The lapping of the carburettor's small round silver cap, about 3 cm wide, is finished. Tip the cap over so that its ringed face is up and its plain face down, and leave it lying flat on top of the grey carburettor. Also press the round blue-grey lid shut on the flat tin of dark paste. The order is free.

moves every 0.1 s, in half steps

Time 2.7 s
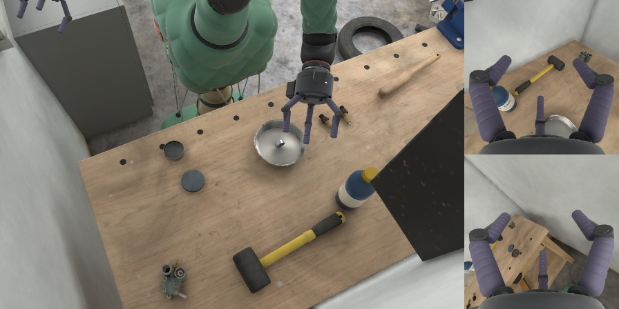C564 R378682431480520404403506522102e409593527 L543680347486526405408460502102e522582405

R502498502 L502498502500500500491
R502498502 L501506506502502496500
L501520512507504489479
L500538522512506479500
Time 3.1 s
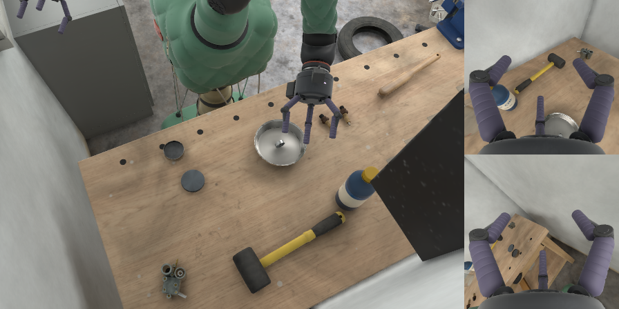C564 R378682431480520404403506522102e409593526 L543682348486528405407463503102e523583405

L499554528517508469467
L499566534522508464500
L501572536524510462475
L500572538524510460500
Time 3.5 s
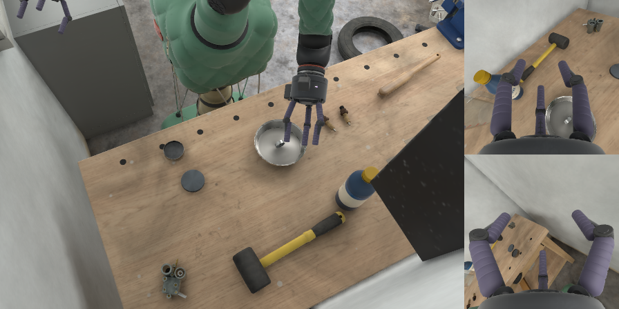C564 R378682431480520404403506522102e409593526 L543694354489543410401483505057e524584405

L500572538524510460483
L500572538524510460500
L501572536526510460483
L500574538526510460500
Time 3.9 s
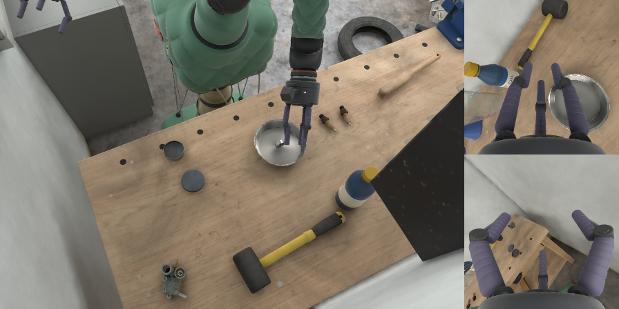C564 R378682431480520404403506522102e409593526 L543707359495557418401506510032e525587404

L500572538526510460484
L500570538524510462500
L501568536524510462491
L501560532521508468500
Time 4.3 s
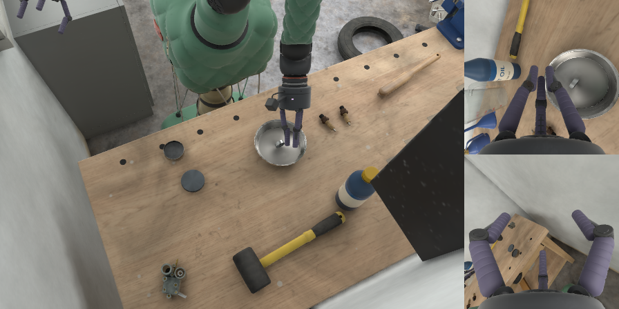C564 R378682431480520404403506522102e409593526 L543720365505568427405527518016e526592403

L502548526517506473500
L502530518512504483500
hold
L502502504502500496500
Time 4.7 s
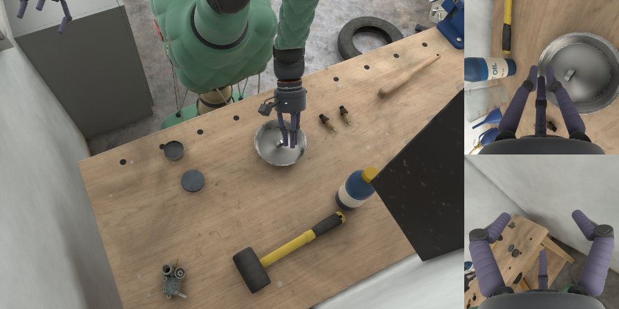C564 R378682431480520404403506522102e409593527 L543725368510572431409534523016e526595402

hold
hold
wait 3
L504496502
L504494504
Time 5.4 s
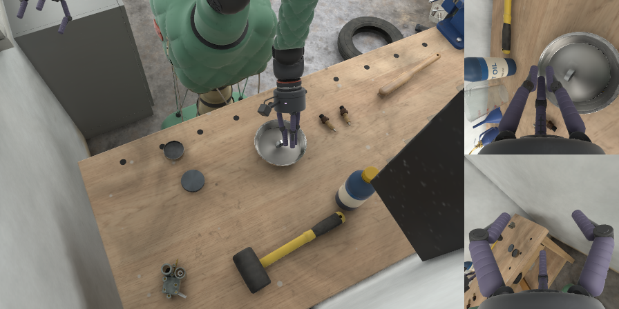C564 R378682431480520404403506522102e409593526 L543725368510572431409535522016e526595402

hold
hold
hold
L502502500
L502520500
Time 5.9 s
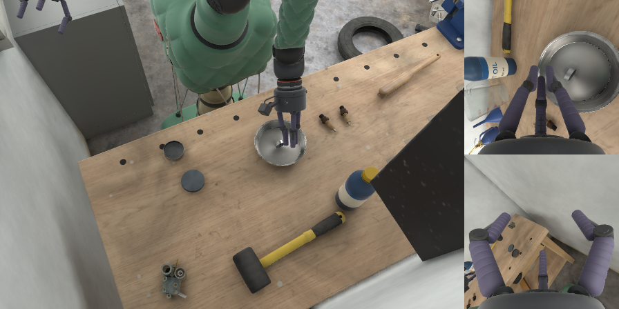C564 R378682431480520404403506522102e409593526 L543725368511572431409535522016e525595403

L502538498
L502546500
L500540504
L497526512
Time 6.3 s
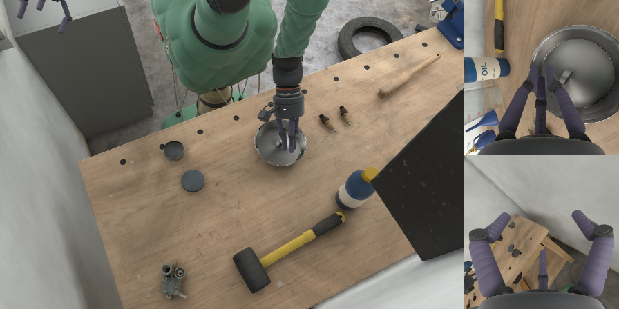C564 R378682431480520404403506521102e409593526 L543733368510572431409534522016e530602399

L494512520
L492502523
L492496525
L490492525
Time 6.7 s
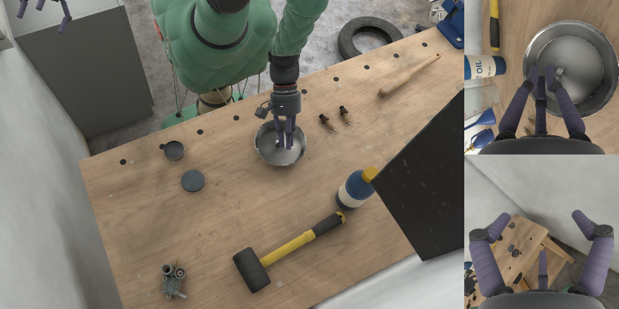C564 R378682431480520404403506522102e409593526 L541733372510572431409535522016e531604400

L488486525500500500517
L475482528
L463480531500500500532
L453480532
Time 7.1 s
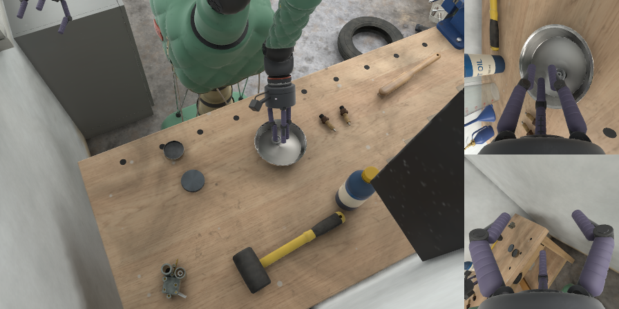C564 R378682431480520404403506522102e409593526 L537731376511572431409535522033e529602402

L453482528
L468486519
hold
hold
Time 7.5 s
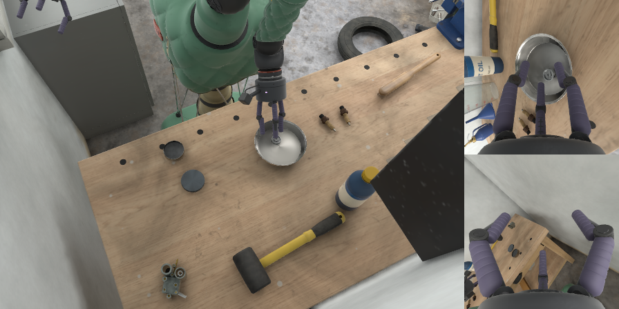C564 R378682431480520404403506522102e409593526 L531729379511572431409535522048e526600403

hold
L512514499
L520528496
L523540494
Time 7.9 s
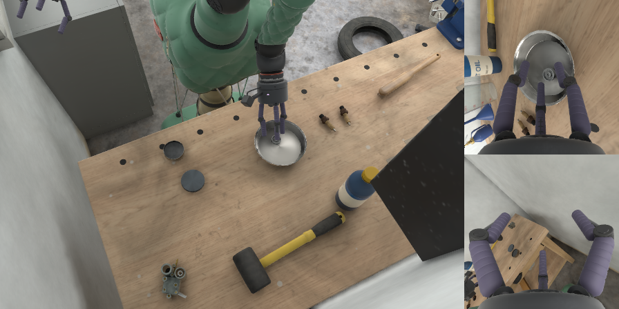C564 R378682431480520404403506522102e409593527 L533732379510572431409535522048e528602402

L515540493
L508528497
L502514498
hold
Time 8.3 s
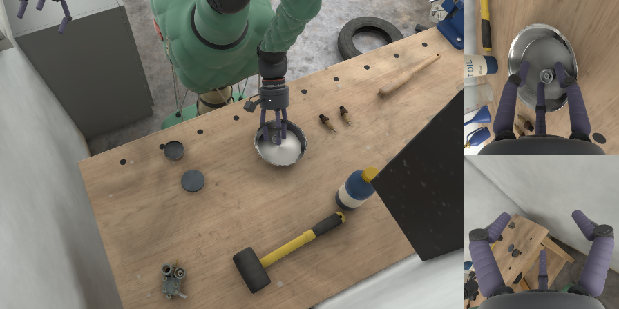C564 R378682431480520404403506522102e409593526 L535736378511572431409535522048e532608400

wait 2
L502502502500500500490
L502502502500500500490
L502502502500500500490
hold
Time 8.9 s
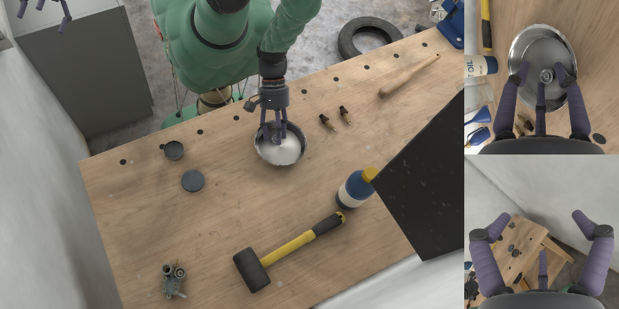C564 R378682431480520404403506522102e409593526 L535736378511571431409535522048e532608400

hold
L500500500500500500477
hold
hold
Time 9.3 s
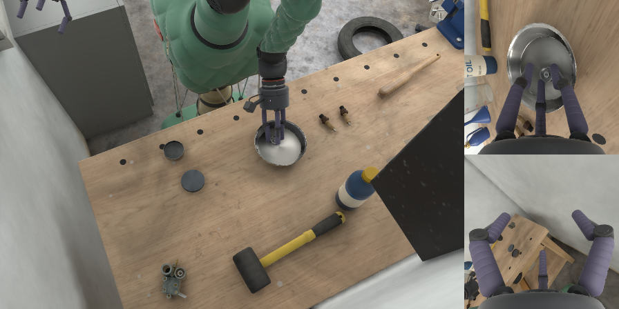C564 R378682431480520404403506522102e409593526 L534737378510572431409535523032e532608400

hold
L502498500
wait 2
L502472500
L498448496
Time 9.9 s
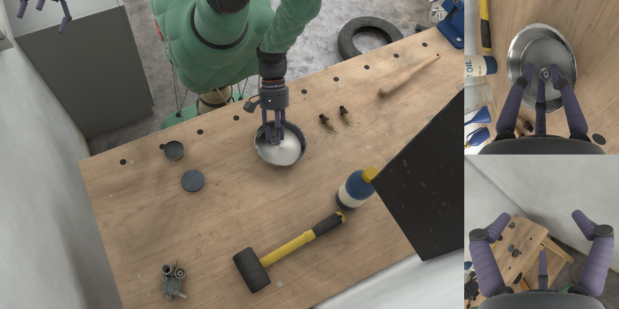C564 R378682431480520404403506522102e409593526 L534737378510572431409535523031e531608400

L486432481500504500500
L468438459500510500500
L448456431500518500500
L432476409500524502500
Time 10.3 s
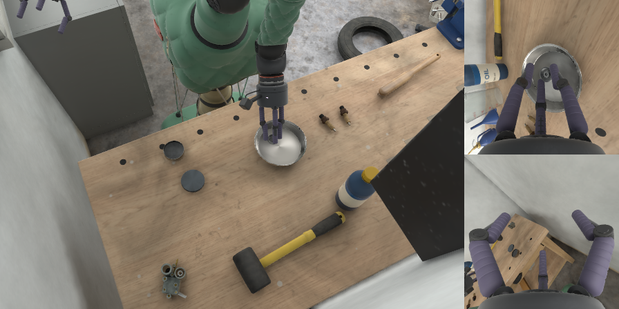C564 R378682431480520404403506522102e409593526 L530726372508572431410535527031e522596403

L424488394500528502500
L418492390500530502500
L418492388500530502500
L416492388500530502500
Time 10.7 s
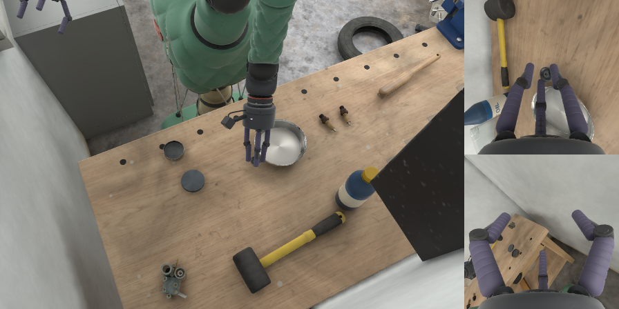C564 R378682431480520404403506522102e409593526 L517725353496572431416535541031e517594400

L416492388498530500500
L416492388498530500500
L416492390498530500500
L416492390500530502500
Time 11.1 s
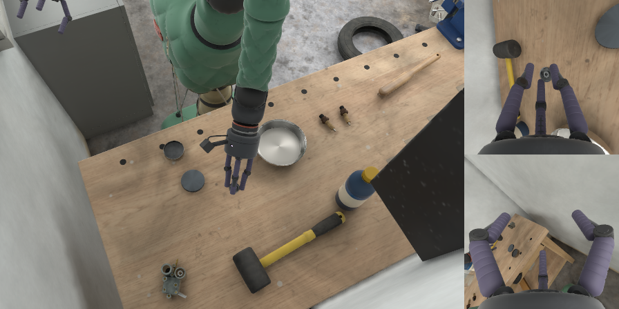C564 R378682431480520404403506522102e409593527 L502724333485572432424535555031e514595394

L416492390500530502500
L418492390500530502500
L420492390500530500500
L420492390498530500500
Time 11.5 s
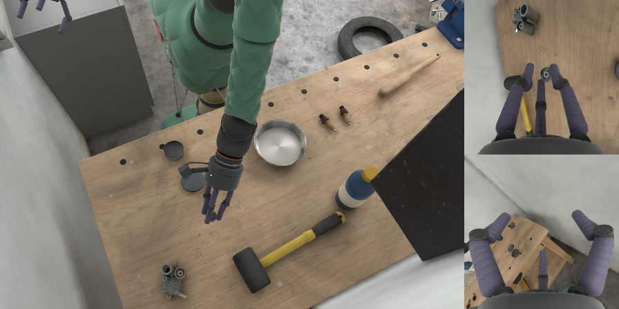C564 R378682431480520404403506522102e409593527 L488723314472572437434534567031e512598385

L422492392498530500500
L425494398498528500500
L438494416500524500500
L456496438500518500500
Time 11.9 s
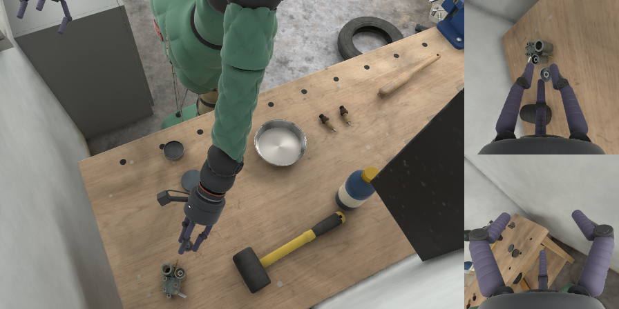C564 R378682431480520404403506522102e409593527 L474723296463572442447535577031e508603374

L475496463
L491496485
hold
hold
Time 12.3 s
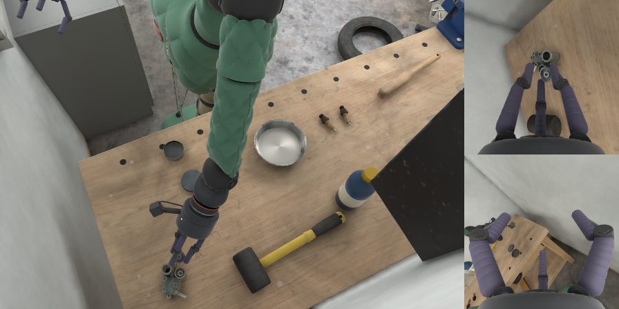C564 R378682431480520404403506522102e409592527 L471723291460572443450535579031e508604370

hold
hold
L487500491
L472502479
L462504472
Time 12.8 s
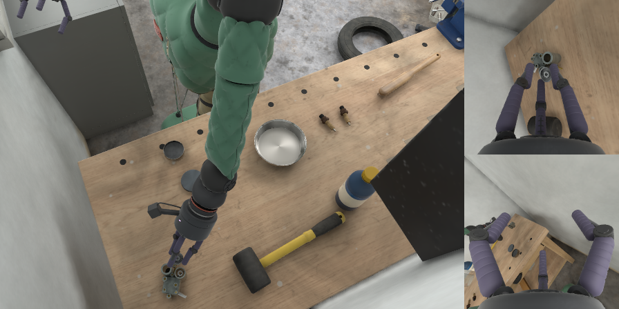C564 R378682431480520404403506522102e409593527 L469723290460572443450535579031e507605369

L464506473498500500500
L474510481
R502496504 L483516488
L490520495
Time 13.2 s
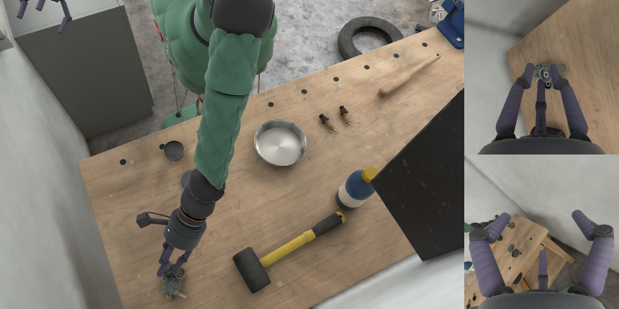C564 R378682431480520404403506522102e409592527 L464725285460572443450535579031e504609367

L496520500
L500514502
hold
L502500502
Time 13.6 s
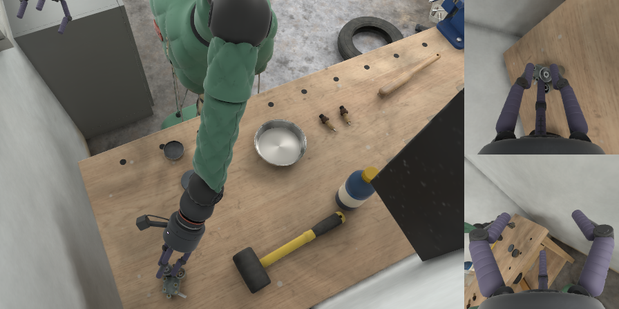C564 R378682431480520404403506522102e409592527 L464728285460572443450535579031e503611366

hold
hold
L502500502500500500518
hold
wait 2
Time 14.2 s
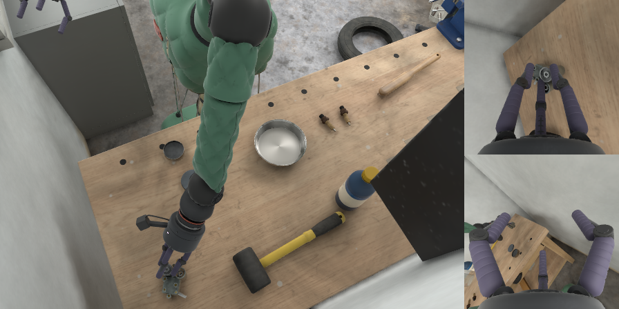C564 R378682431480520404403506522102e409592527 L464728285460572443450535579032e503612365

hold
hold
hold
L500494504
hold
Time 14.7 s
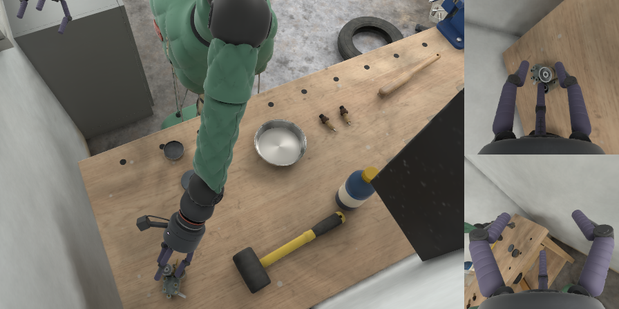C564 R378682431480520404403506522102e409592527 L464729285460572443450535579050e503612365

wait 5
L502494502
hold
hold
hold
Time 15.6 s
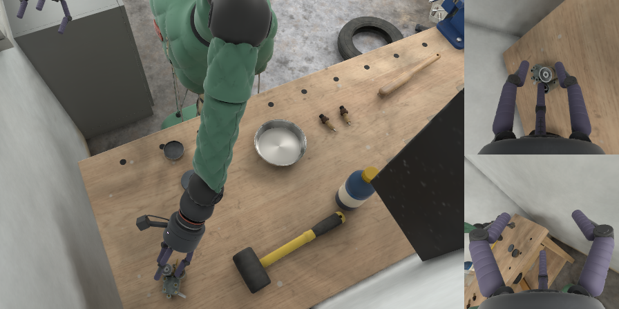C564 R378682431480520404403506522102e409592527 L464729285460572443450535579050e503612365

L500470504
L501446506
L506430525500502502500
L511438551500506502500
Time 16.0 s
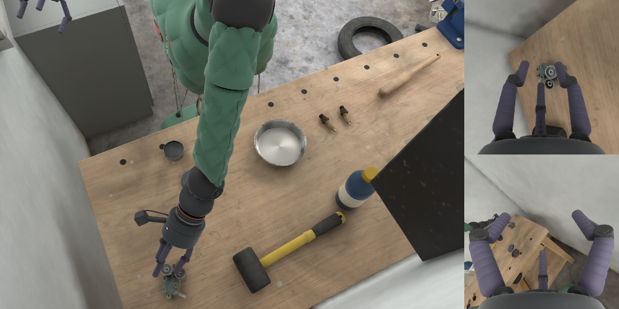C564 R378682431480520404403506522102e409592527 L464722286460572443450535579050e504606368

L520456586498510502500
L526476611498512502500
L532490630498512502500
L531494634498514502507e523466550
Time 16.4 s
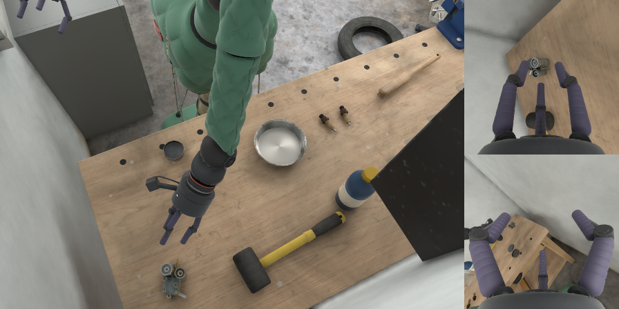C564 R378682431480520404403506521102e409592527 L468717305455570445455536582050e508598378

L531500636498514502500
L531506634500516502520
L532514632500514502500
L530524627500514504523
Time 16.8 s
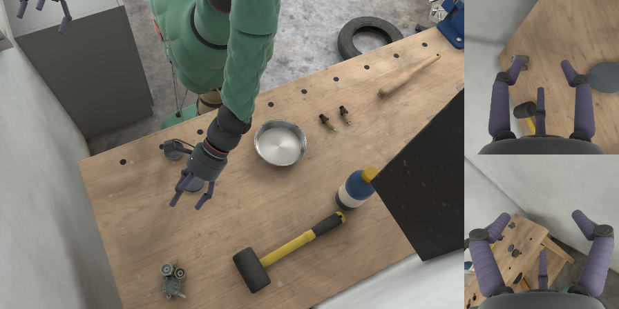C564 R378682431480520404403506521102e409592527 L473718328450569448462536585072e512594386

L527534621498512504500
L524540609498512502525
L520540588500510502500
L516534566500508500500
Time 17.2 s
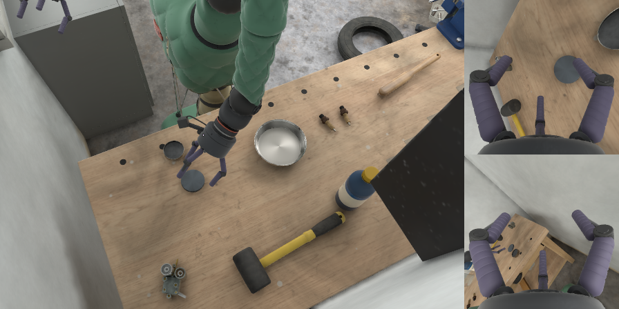C564 R378682431480520404403506521102e409592527 L477725345446568451467537587102e515597388

L510522539
L504510520500502500500
hold
hold
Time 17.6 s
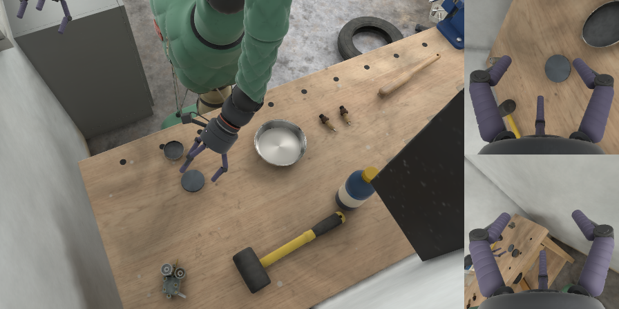C564 R378682431480520404403506522102e409592527 L478728349445568452468536588102e516599387

L502496502
hold
L496504498
L487520491
L477534486
L475544484
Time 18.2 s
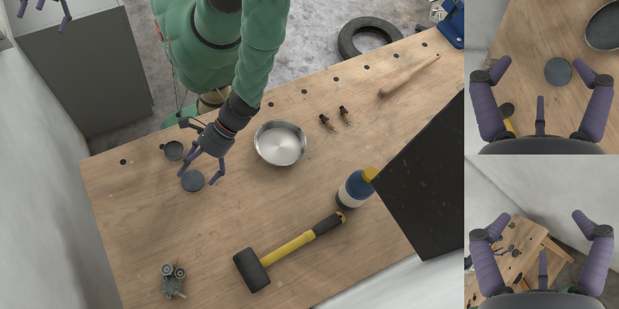C564 R378682431480520404403506522102e409592527 L475732347445568452468536588102e515602384

L481546486
L489542491
L494532495
hold
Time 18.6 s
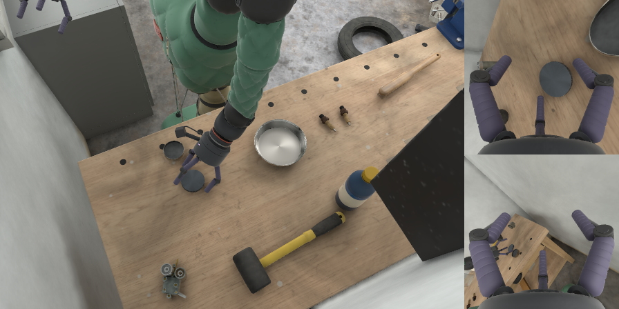C564 R378682431480520404403506522102e409592527 L473739345445568452468536588102e514610379

hold
hold
L500498502500500500460
L500498502500500500460
L502498502500500500460
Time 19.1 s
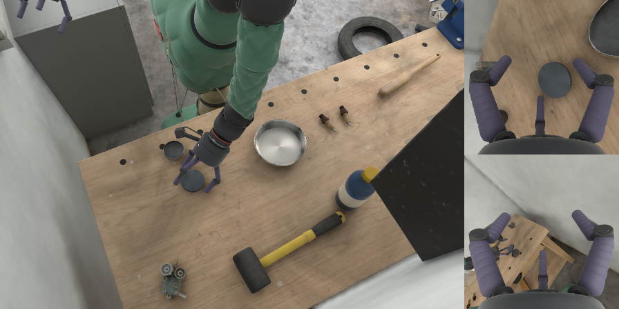C564 R378682431480520404403506522102e409592527 L473739345445568452468537588102e514611379

hold
hold
L498498502498500502465
hold
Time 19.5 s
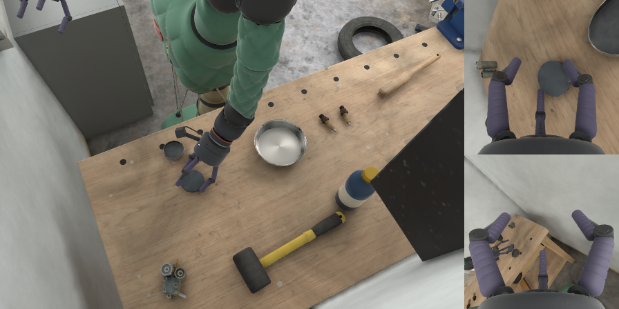C564 R378682431480520404403506522102e409592527 L473739345445568452468537588076e514611379

hold
hold
hold
L500474504
L497452510498502504500
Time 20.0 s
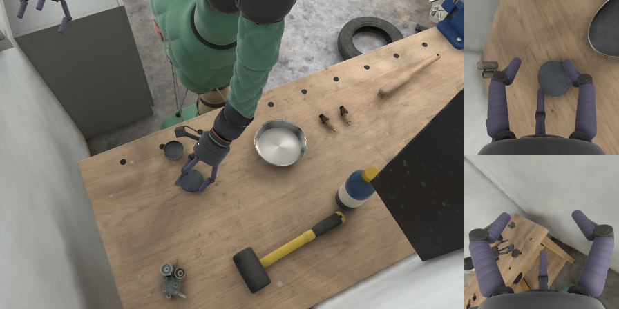C564 R378682431480520404403506522102e409592527 L473738345445568451468537587076e514610379

L493436529491504511500
L489440553486506519500
L486454561484506521500
L487468555484506519500
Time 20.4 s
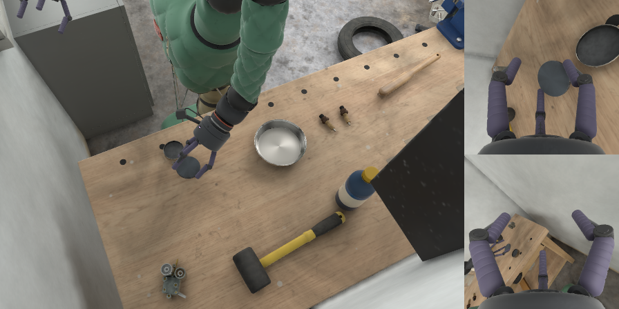C564 R378682431480520404403506522102e409592527 L471729353438559448467540586076e515605384

L491482535489504513500
hold
hold
hold
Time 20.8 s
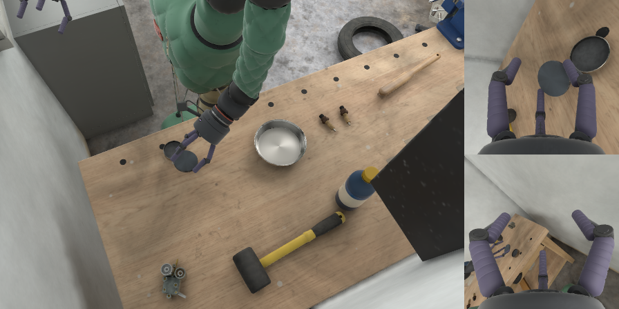C564 R378682431480520404403506522102e409592527 L470727356435554447467542584076e517607385

hold
hold
L502498502
L502500502
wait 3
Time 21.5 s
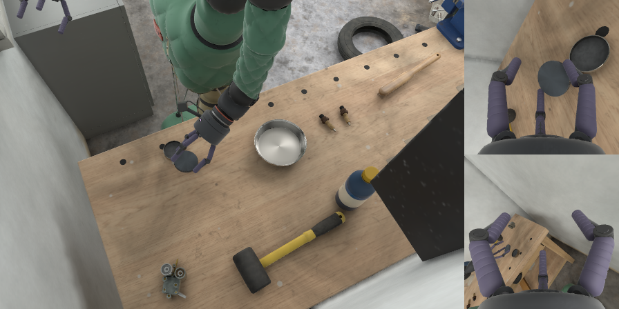C564 R378682431480520404403506522102e409592527 L470728356435554447467542584076e517608384

L491500527e499508492
L479502550e492512497
L469506573e488520501
L465508577e484526500
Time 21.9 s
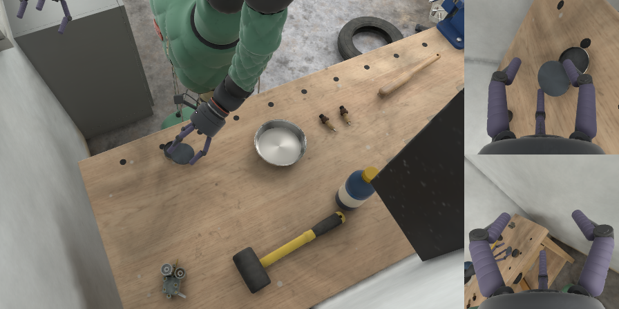C564 R378682431480520404403506522102e409592526 L466729364435555447467542584076e516609384

L468516561e482534496
L474522536e485538485
L483522512e487532485
L490518503
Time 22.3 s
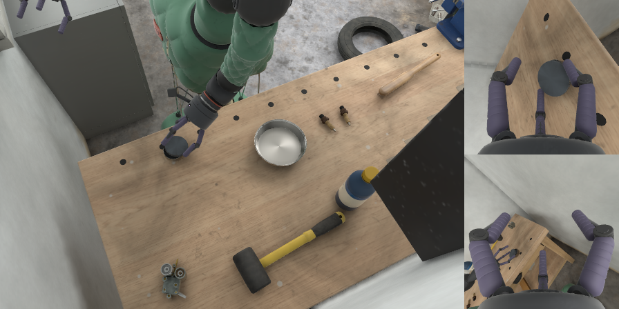C564 R378682431480520404403506522102e409593527 L462733369435554447467542584076e513615382

L492506497
L494500495
L494498495
L493498493500500498500
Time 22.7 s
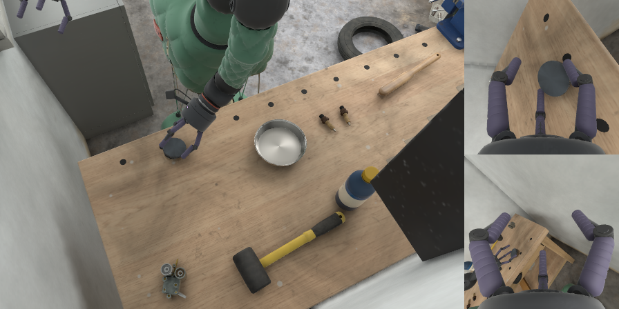C564 R378682431480520404403506522102e409592527 L460734369435555447467542585076e512616382

L492500495505500492500
L494502495511500485500
L494504497516500479500
L494506497516500479500
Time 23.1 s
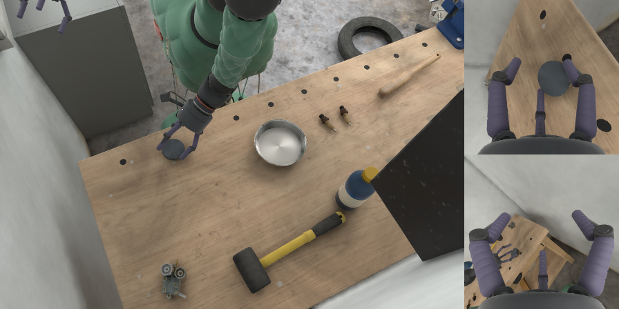C564 R378682431480520404403506522102e409592527 L459734368439561450469540587076e509612383

L496504498511500485500
hold
hold
hold
hold
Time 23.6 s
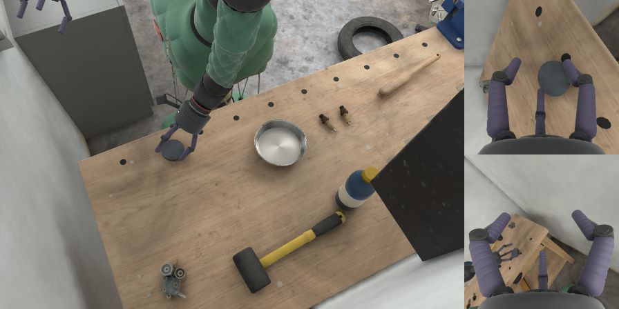C564 R378682431480520404403506522102e409592527 L458735367443568454472537589076e507608384

L502502502
L502508502
L502512502
L502516502
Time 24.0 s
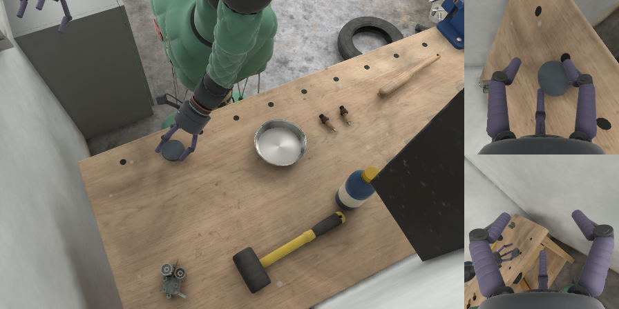C564 R378682432480520404403506522102e409592527 L459736367443567453472537588076e507609383

L502516502
L502518502
L502518502502500498500
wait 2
L502510502
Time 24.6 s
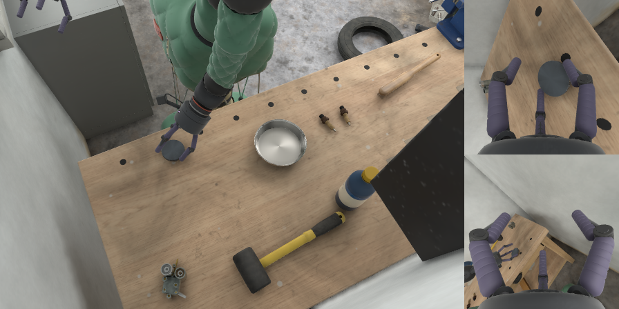C564 R378682432480520404403506522102e409593526 L459736367443567453472538588076e507610383

L502500502
L502488502
L502480502
L502474502
